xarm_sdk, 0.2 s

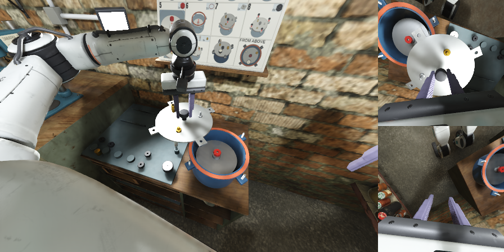R 422 -291 287, 0 0 -100, 51 86 0, 50. L 481 213 240, 11 7 -99, -54 84 0, 37. Base. Head 25 46. Camera 144 34 568, 63 29 -72, 42 -91 0
right.set_servo_cartesian([421.9, -291.1, 287.1, -179.9, 0.1, 149.4])
right.set_gripper_position(331)
left.set_servo_cartesian([480.8, 212.6, 240.4, 179.9, 7.7, -147.0])
left.set_gripper_position(245)
base.move(0.0, 0.0, 0.0)
head.move(25.0, 46.1)

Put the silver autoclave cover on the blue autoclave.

right.set_servo_cartesian([421.5, -291.2, 286.9, -180.0, 0.2, 149.4])
left.set_servo_cartesian([468.2, 154.8, 250.7, 180.1, 7.8, -147.4])
left.set_gripper_position(160)
base.move(-0.1, 0.0, 0.0)
